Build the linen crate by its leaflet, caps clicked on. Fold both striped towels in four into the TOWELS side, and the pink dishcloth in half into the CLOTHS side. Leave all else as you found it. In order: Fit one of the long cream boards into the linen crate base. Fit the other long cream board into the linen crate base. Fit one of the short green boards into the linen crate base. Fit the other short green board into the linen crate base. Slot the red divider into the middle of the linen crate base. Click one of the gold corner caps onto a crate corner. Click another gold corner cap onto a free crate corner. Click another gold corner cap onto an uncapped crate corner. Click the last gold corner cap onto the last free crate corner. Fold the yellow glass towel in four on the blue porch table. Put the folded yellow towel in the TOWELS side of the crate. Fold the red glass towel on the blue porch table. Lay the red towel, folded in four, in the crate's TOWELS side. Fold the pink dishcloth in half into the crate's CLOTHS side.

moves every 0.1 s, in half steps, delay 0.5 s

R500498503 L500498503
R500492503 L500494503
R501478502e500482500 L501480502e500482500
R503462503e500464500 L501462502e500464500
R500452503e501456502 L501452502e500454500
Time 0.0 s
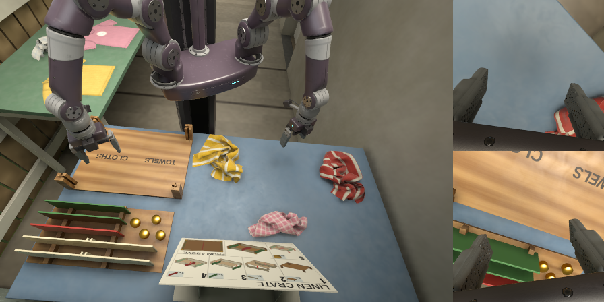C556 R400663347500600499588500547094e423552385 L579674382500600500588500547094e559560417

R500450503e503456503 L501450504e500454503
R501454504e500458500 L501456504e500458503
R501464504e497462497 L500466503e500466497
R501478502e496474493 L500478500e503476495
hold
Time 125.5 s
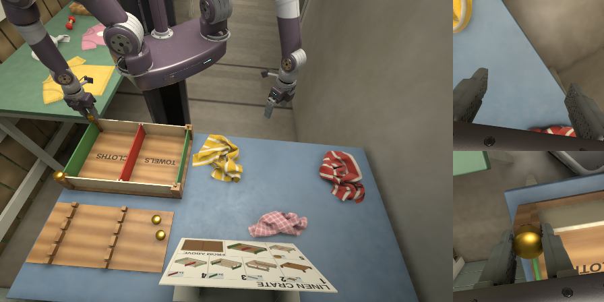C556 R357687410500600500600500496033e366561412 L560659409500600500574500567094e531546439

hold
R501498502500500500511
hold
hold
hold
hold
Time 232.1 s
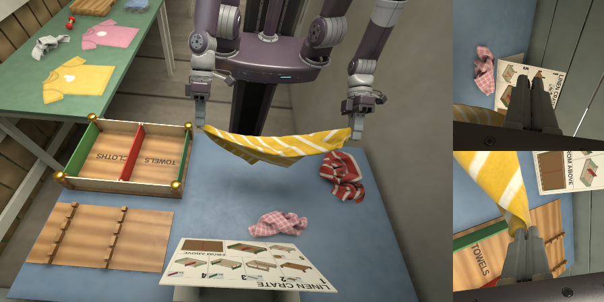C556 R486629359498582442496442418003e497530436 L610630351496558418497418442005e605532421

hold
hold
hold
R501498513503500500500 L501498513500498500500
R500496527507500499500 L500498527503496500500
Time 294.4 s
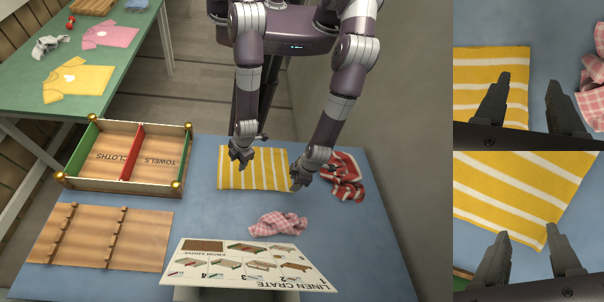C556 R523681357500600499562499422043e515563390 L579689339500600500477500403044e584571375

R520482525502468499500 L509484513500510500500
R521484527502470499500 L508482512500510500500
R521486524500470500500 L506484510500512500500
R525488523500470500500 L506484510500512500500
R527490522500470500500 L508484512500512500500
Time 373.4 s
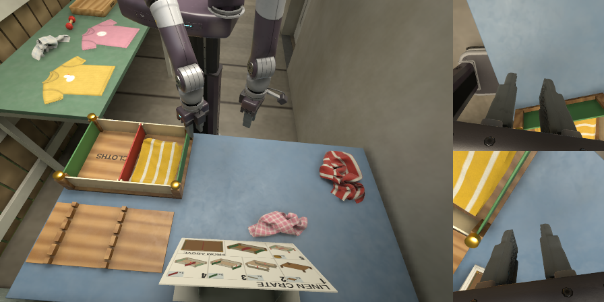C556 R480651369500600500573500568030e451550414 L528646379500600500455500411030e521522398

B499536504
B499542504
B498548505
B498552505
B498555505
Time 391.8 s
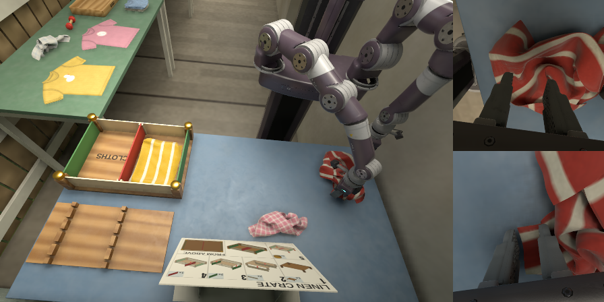C556 R633710340503600503567496574026e596613383 L652685378500600500470500404038e650559386

hold
R498506504500500500474
hold
R498504504
hold
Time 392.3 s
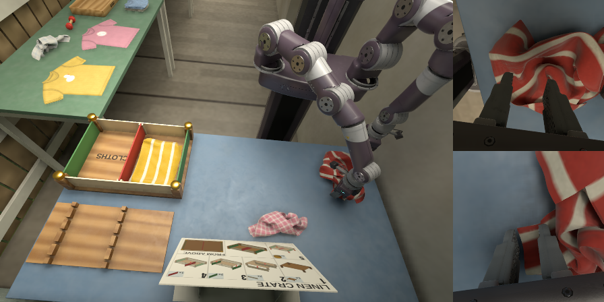C556 R633710340506600508567490573026e594615382 L652685378500600500470500404038e650559386

hold
hold
hold
hold
hold
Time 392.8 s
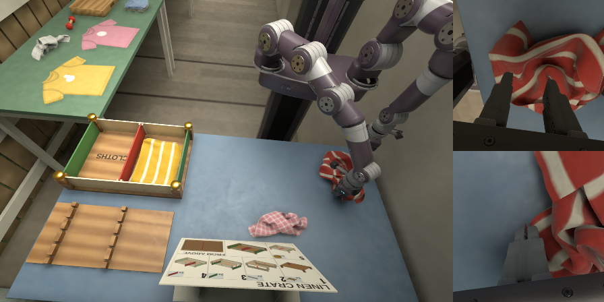C556 R633710340506599508567490573002e594615382 L652685378500600500471500404038e651559386

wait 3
R492486499497498503500
R485472498492496507500
R473460494491490508500
R462454493491486508500
R448464492494484505500
R438478490497482503500
R434484489498480501500
R434486489498480501500
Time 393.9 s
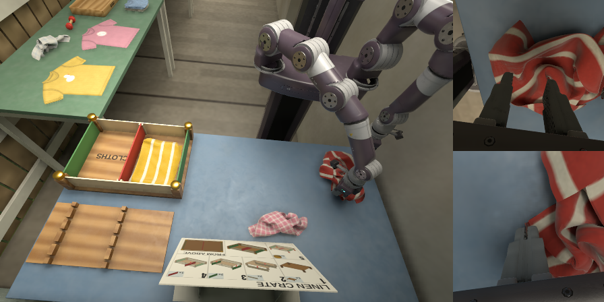C556 R630706339503600503564496576002e595607382 L653685378500600500470500404038e650559386

R435488490501480502500
R435488490501480502500
R435490493500482500500
R435492496500484500500
R433498500500484500500
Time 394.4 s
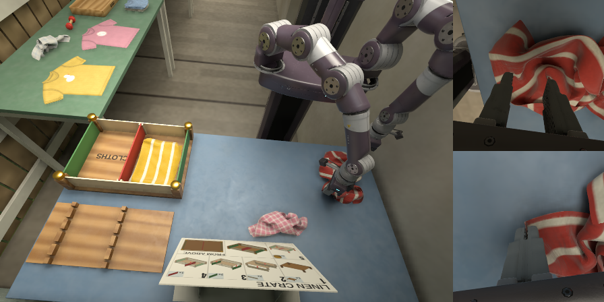C556 R614699336501600500550500587002e587594379 L652685378500600500470500404038e650559386

R433502500498484501500
R433506503500486503500
R433504503501488502500
R433504503500488500500
R435504501500486500500
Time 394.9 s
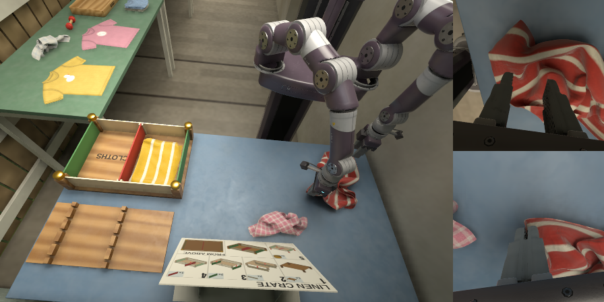C556 R596698334501600500534500594002e577588376 L652685378500600500470500404038e651559386

R435506501500486500500
R435506504500488500500
R435504504498488501500
R433504503498486501500
R435504501500486500500
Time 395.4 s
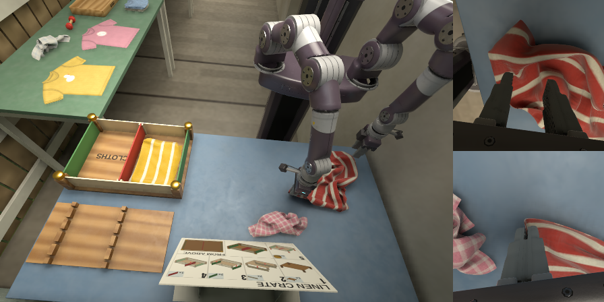C556 R578699333500600500522500598002e566587374 L652685378500600500470500404038e651559386

R435504501500488500500
R449504502498490501500
R467502502500492503500
R483498502
R496498501500500500500
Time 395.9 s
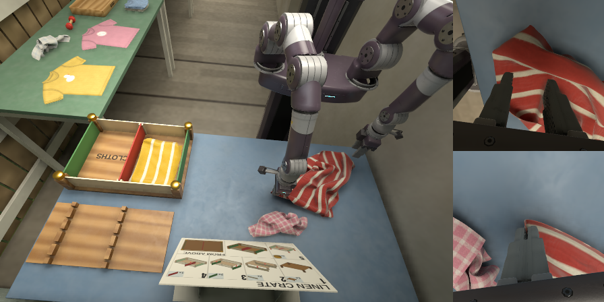C556 R559701334501600500509500600002e555587372 L652685378500600500470500404038e651559386

hold
hold
hold
hold
hold
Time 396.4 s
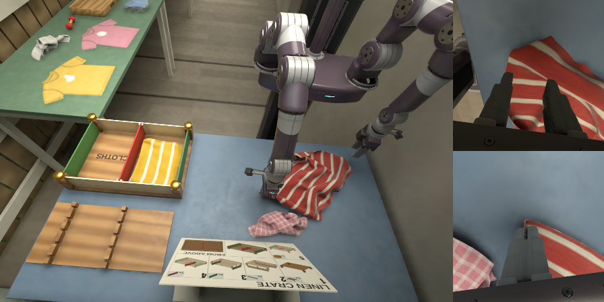C556 R551702334500600500504500600002e550587372 L652685378500600500470500404038e651559386

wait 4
L493498492500494500496e493502501
L488500481500486500500
L482500470500478500500
L477500464500472500500
L476500460500472500500
L474500459500472500500
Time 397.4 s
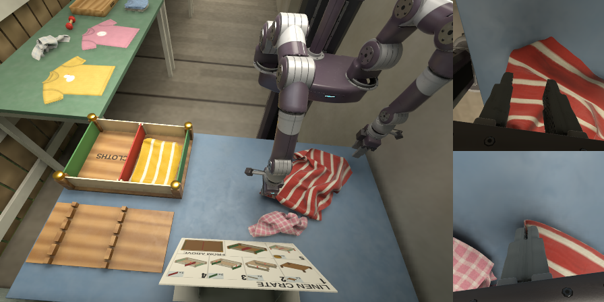C556 R551702334500600500504500600002e550587372 L652685378500600500471500404038e650559386

L474500459497472500500
L476500460498470501500
L475500463500470500500
L476500460500472500500
L474500459498472501500
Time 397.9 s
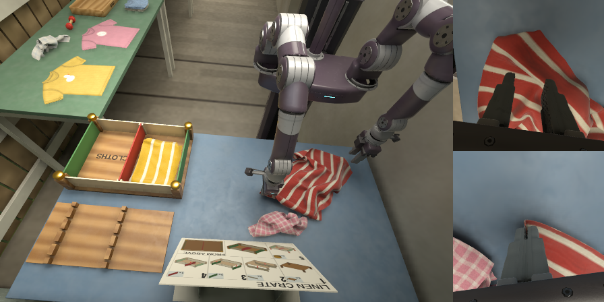C556 R551702334500600500504500600002e550587372 L647686368500600500494500400034e645560381

L474500459498470501500
L476500460500472500500
L476502460500472500500
L472504456498472501500
L470508454498472501500
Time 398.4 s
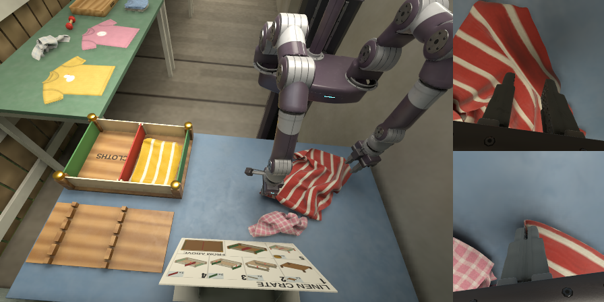C556 R551702334500600500504500600002e550587372 L640686356500600500522500403034e640562376

L469512455500470500500
L466516455500472500500
L462524451498472501500
L461530449498472501500
L467524460498478501500
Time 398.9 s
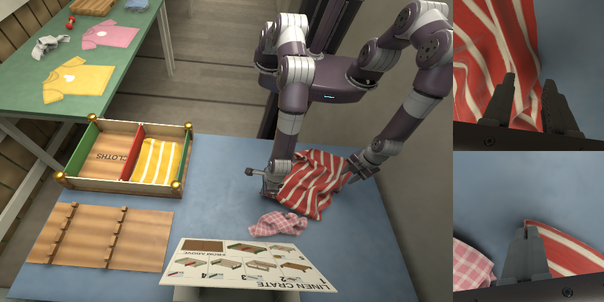C556 R551702334500600500504500600002e550587372 L633688344500600500548500412034e635567371

L476516473497486500500
L488506486497492500500
hold
Le502514511
Le504514510
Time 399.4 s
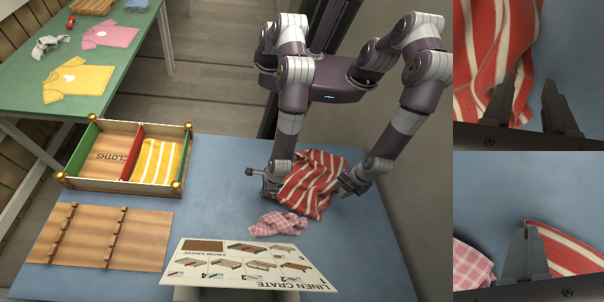C556 R551702334500600500504500600002e550587372 L623694330500600501570501429034e629577364

hold
hold
hold
hold
L501500502
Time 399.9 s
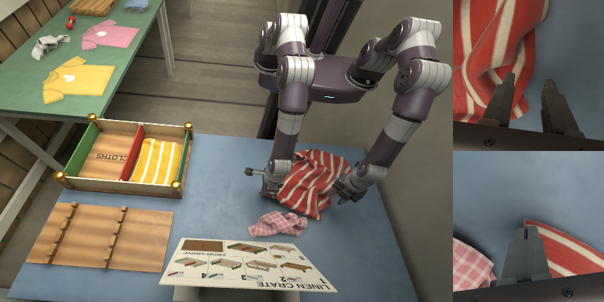C556 R551702334500600500504500600002e550587372 L621696327500600500574500433034e628580365

hold
L501498502
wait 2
L500510503501508502496
L498524504503514503500
L498534504504518505500
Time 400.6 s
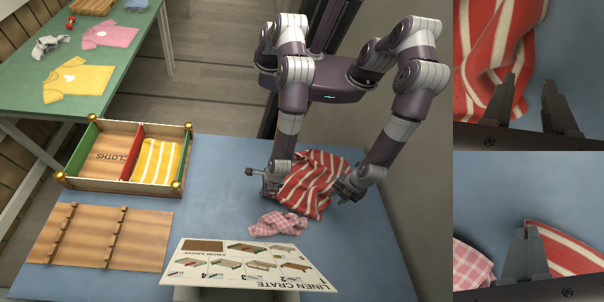C556 R551702334500600500504500600002e550587372 L621696327500600500574500432034e628580365

L498540504505522503500
L497534503503516503500
L497524503
L500510503
L500502503500500500500
hold
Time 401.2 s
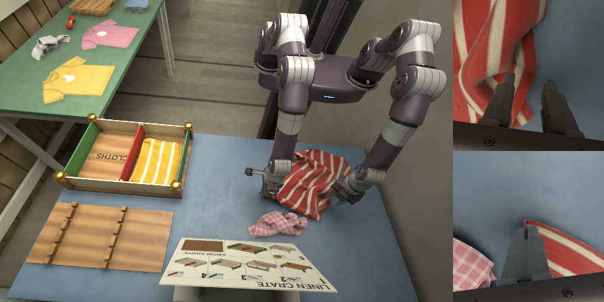C556 R551702334500600500504500600002e550587372 L621702328498600503565504425034e629587362

hold
hold
hold
L501500502
L501504502
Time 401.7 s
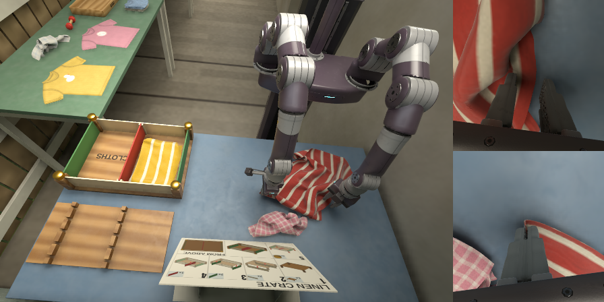C556 R551702334500600500504500600002e550587372 L620707328497600504562505421030e628590361

L498508501
L498510501
L500508503
L501508502
L501508502
L500508503
L500510503
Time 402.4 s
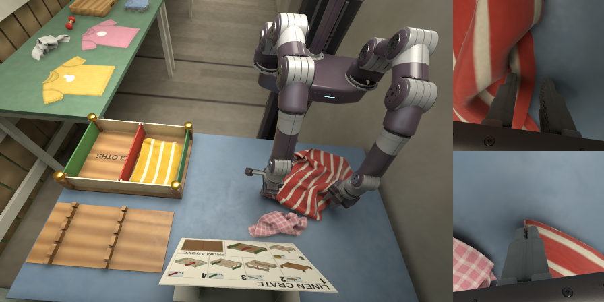C556 R551702334500600500504500600002e550587372 L620709328497600504562505421030e628592361

L500498503
hold
hold
hold
hold
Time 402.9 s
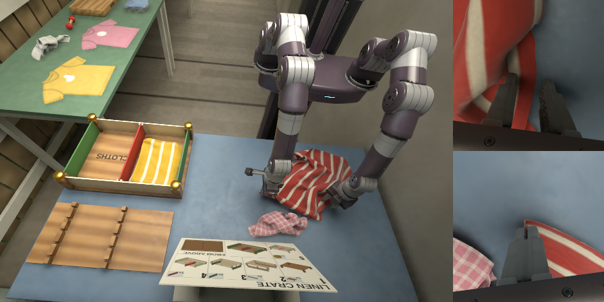C556 R551702334500600500504500600002e550587372 L620711328497600504562505421030e628594360

hold
hold
L498500501
L498502501
hold
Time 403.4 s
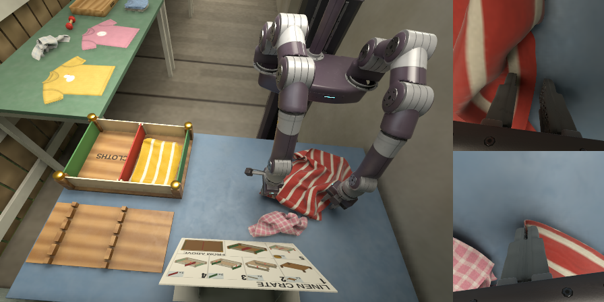C556 R551702334500600500504500600002e550587372 L620711328497600504562505421030e628594361

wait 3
L498504501500502500470
hold
L500502503501500502500
hold
L502510509
L504508507
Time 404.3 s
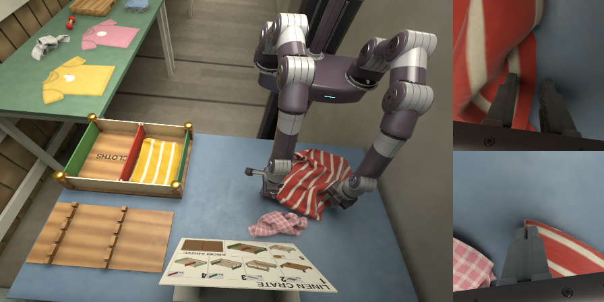C556 R551702334500600500504500600002e550587372 L620711328497600504562505421030e628594361

L504506507
hold
L502506506
hold
L504506505
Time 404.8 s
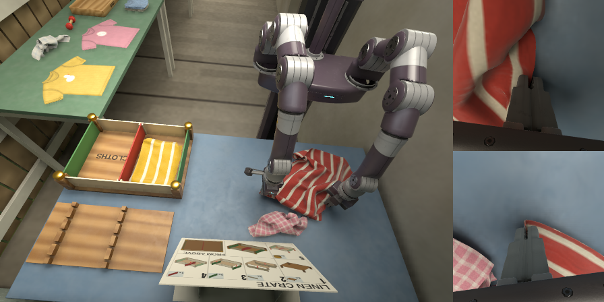C556 R551702334500600500504500600002e550587372 L620710327497600504561505421004e628593360

hold
hold
L501504504
hold
hold
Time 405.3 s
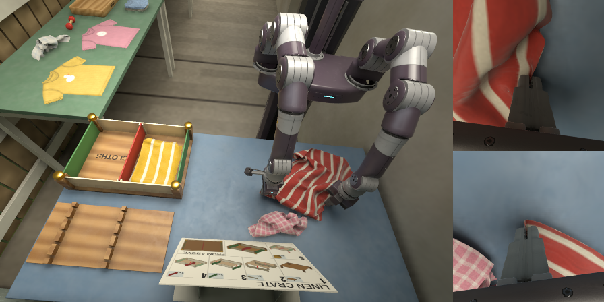C556 R551702334500600500504500600002e550587372 L620709327497600504561506421002e628592361

R498486501 L503490503499502498500
R498470501 L504472505496502498500
R498456501 L504452505496502498500
R498448501 L504438505497504497500
R496444501500498500500 L505434503497504497500
R494444500 L507434505497506497500
R494444500500498500500 L507436508
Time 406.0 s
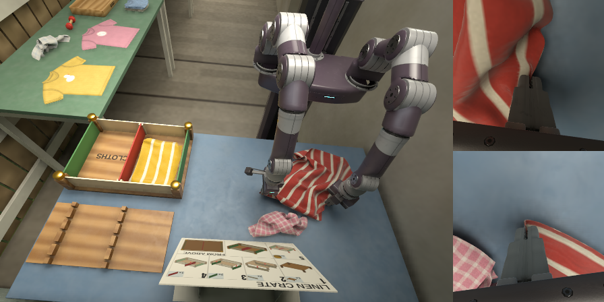C556 R551699333500600500504500600002e550584373 L620707328497600503561504421002e629589362

R496444501501496502500 L507436508499504498500
R496444501 L508436506499506498500
R496446501502496499500 L508436509502508499500
R494446500502496499500 L508436509502506499500
R494444500500496500500 L508436509500506500500
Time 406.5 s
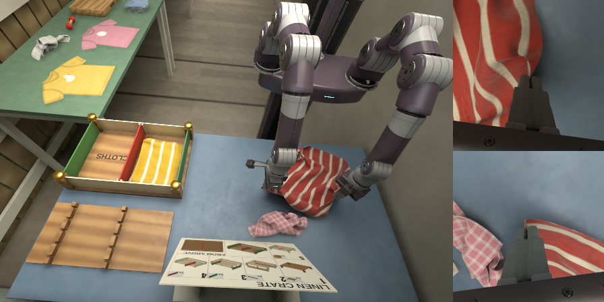C556 R550684333500600499503501600002e549572377 L622689329499600500558500418002e629574367

R496444501500496500500 L508436509500506500500
R496444501500496500500 L509436511502506499500
R497444500500496500500 L509436511502506499500
R497446500501496502500 L508440509500506500500
R496458501 L505452506500506500500
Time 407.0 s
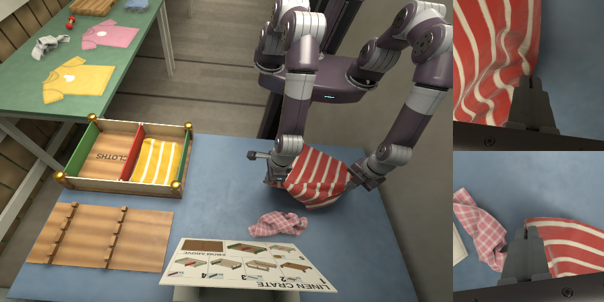C556 R549669333500600500499500600002e548562381 L624672331500600499553499415002e632560374

R497472500500498500500 L504466505
R498484501 L501482504503502500500
hold
hold
hold
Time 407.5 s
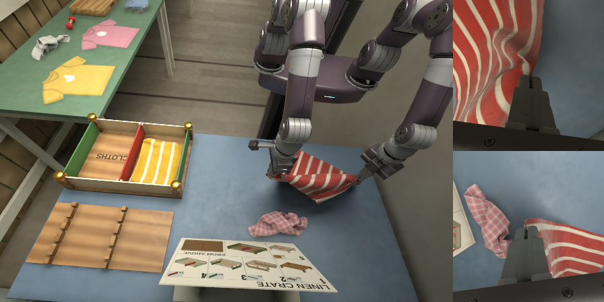C556 R548655333500600500496500600002e548554386 L626655333500600499548499412002e634549382

hold
hold
hold
hold
hold
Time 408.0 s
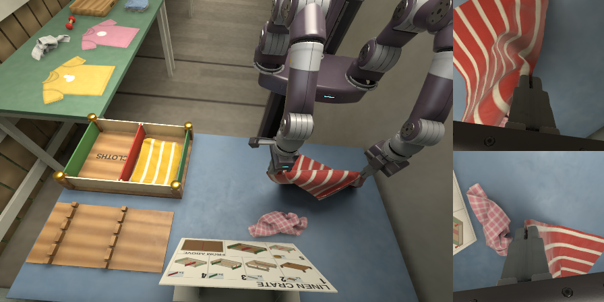C556 R547653333500600500495500600002e548553387 L627653333500600500547500412002e634548383

hold
hold
hold
hold
hold
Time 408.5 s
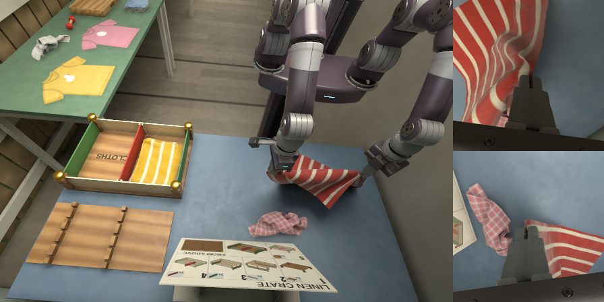C556 R547653333500600500495500600002e548553387 L627653333500600500547500412002e634548383

hold
R504510502 L506510500
R508522501 L511522501499502498500
R514534501500502500500 L516534500
R518540500 L518544500498502501500
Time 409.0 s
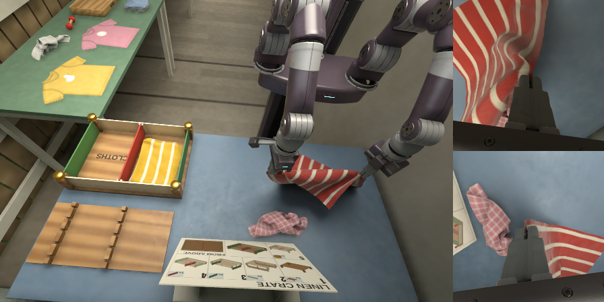C556 R547653333500600500495500600002e548553387 L627653333500600500547500412002e634548383

R518544500500502500500 L520546498498502501500
R518544503499504498500 L518546500499502498500
R518544503 L518546500499502498500
R518544503498502501500 L520546501
R520544501498504501500 L520546501500502500500
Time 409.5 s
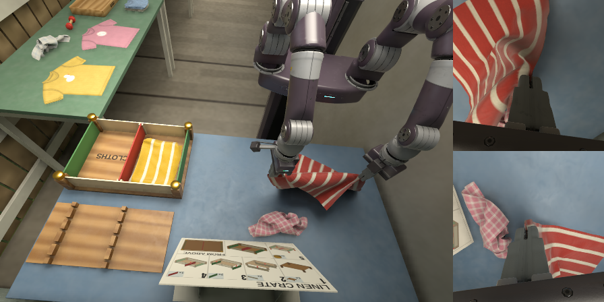C556 R550661332500600501496499600002e549558384 L630661332500600500546500411002e635553379

R518546503 L517548501
R514548504500502500500 L515548502499502498500
R511546506500504500500 L511548506
R508544512499504498500 L508546515
R506544516499504498500 L506544522
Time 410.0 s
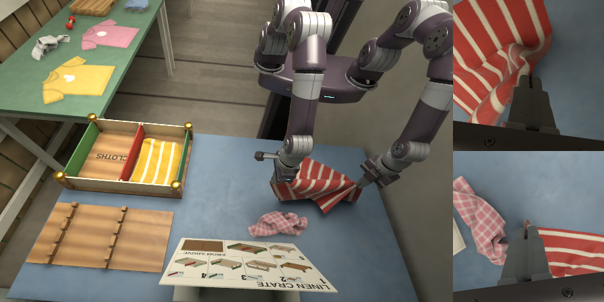C556 R556673332500600500500500600002e552566379 L635675332500600500544500410002e638561373

R505542524499504498500 L504540529
R506538532498504501500 L503538534
R506536534498504501500 L503536537
R505532536500504500500 L502536536
R502526527 L502528527
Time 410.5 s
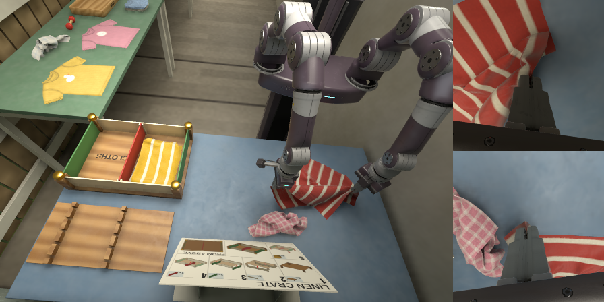C556 R559687334500600501503499600002e554575376 L638689334501600500544500410002e639570368

R502518517 L502518520
R501508510 L501508513
R500500506
hold
hold
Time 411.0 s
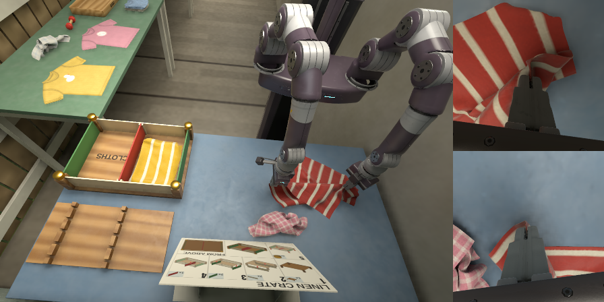C556 R560697342500600500507500600002e556579376 L639699343501600500544500410002e639576368

hold
hold
L498498501500500500526
hold
hold
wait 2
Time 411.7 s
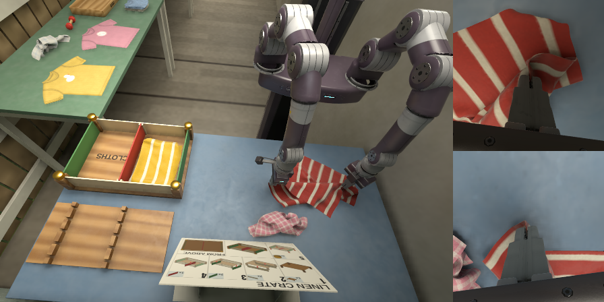C556 R560698343500600500507500600002e556580376 L639700344501600500544500410002e639577368

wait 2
L500482500500504500500
L499466498500508500500
L491468487500518500500
L480480475501528502500
L476490470503532500500
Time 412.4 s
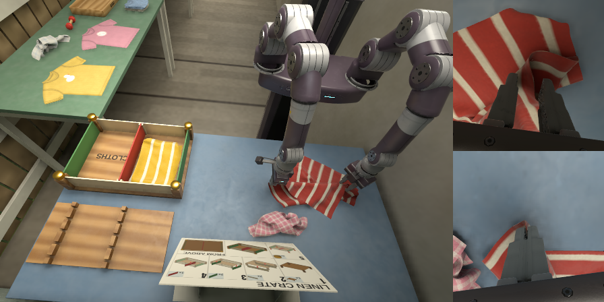C556 R560698343500600500507500600002e556580376 L639700344501600500544500410028e639577368

L476496470502532499500
L478496472502532499500
L479496473501532502500
L479496473501532502500
L479498473500530500500
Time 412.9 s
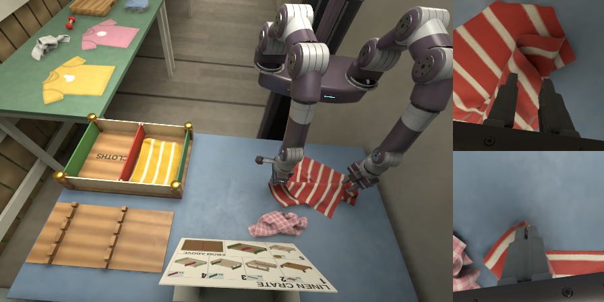C556 R560698343500600500507500600002e556580376 L636694339500600501525501403028e637574368

L479500473500532500500
L479504473500532500500
L480508475502532499500
L479508476502532499500
L480512477500530500500
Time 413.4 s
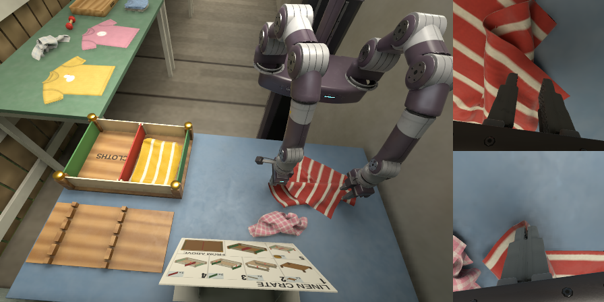C556 R560698343500600500507500600002e556580376 L630694331501600502494502400028e633577365

L480514477500530500500
L480514477501532502500
L480514477501532502500
L484512482500524500500
L491506489500516500500
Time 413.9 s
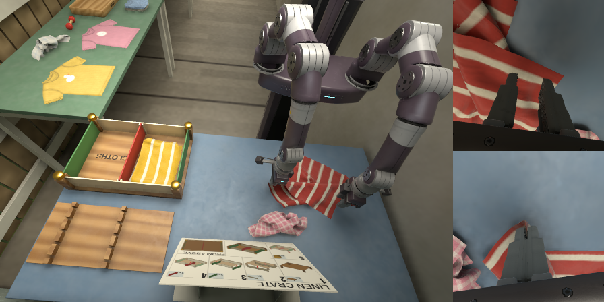C556 R560698343500600500507500600002e556580376 L624697323503600504464504407028e630583361

L495502497
hold
hold
hold
L499504498
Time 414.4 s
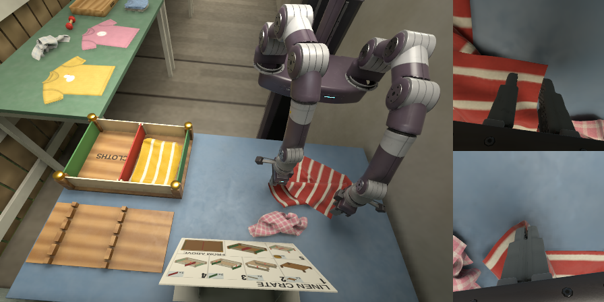C556 R560698343500600500507500600002e556580376 L620700317503600505442506419028e627589359

L497512497
L496520495
L496524495
L497520497
L499512498
L500506503
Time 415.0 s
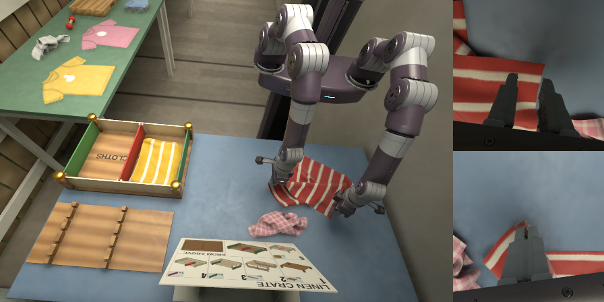C556 R560698343500600500507500600002e556580376 L619701317503600504441506419028e626591358

hold
hold
hold
L500500500
L498504501
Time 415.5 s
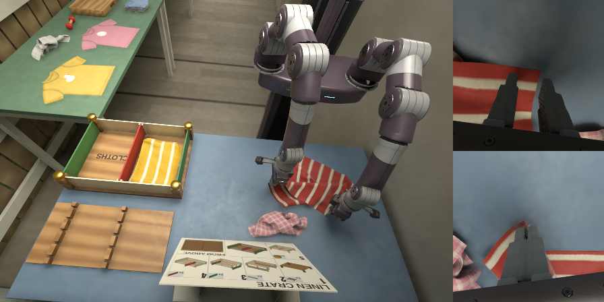C556 R560698343500600500507500600002e556580376 L619707315503600505441506419028e626596357

L500508503
L500508503
L500508503
L500508503
L500508503
L500508500
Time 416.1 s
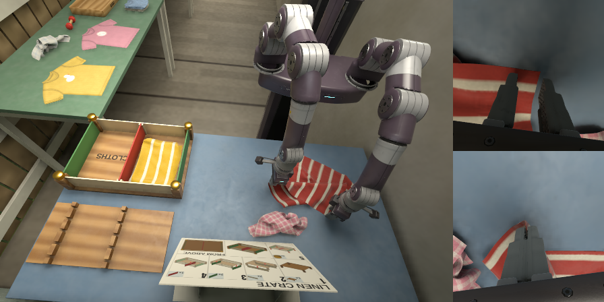C556 R560698343500600500507500600002e556580376 L619708315503600504441505419028e626598357

L500508500
L500498503
hold
L500498500
L500498500
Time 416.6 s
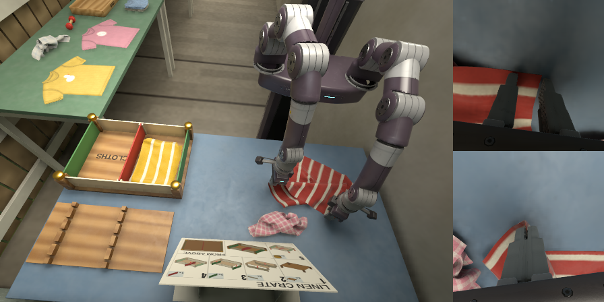C556 R560698343500600500507500600002e556580376 L619711316503600505441506419028e626600357

hold
hold
hold
L500500500
L501502502
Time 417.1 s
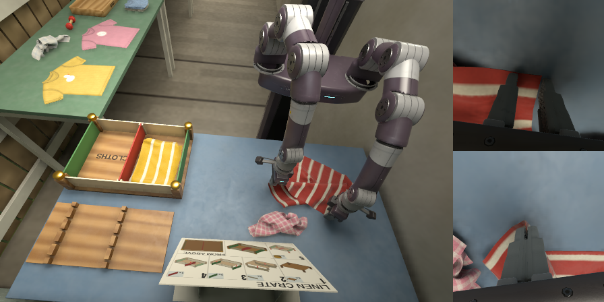C556 R560698343500600500507500600002e556580376 L619711316503600504441505419028e626600357

L501504502
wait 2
L501504502499500498490
L501504502499500498490
L500502503500500500490
L500502503500500500491
L500504503500500500495
